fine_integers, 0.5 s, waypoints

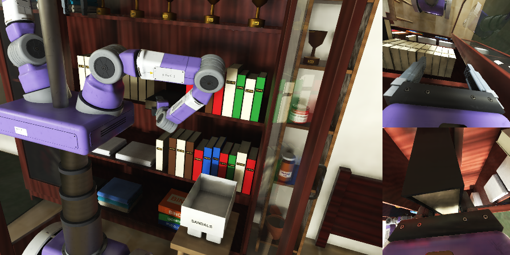R 367 -188 983, 83 56 0, 0 0 -100, 50. L 391 265 1355, 0 0 -100, 0 100 0, 94. Camera -719 -700 1387, 88 28 -40, 33 -94 6
36688,-18760,98304,-14318,7544,-7594,5033,39054,26521,135469,0,-31410,1,9400

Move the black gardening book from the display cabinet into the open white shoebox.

25511,-19981,97901,-14397,7687,-7478,4030,39003,26533,135482,-1,-31416,-1,9400
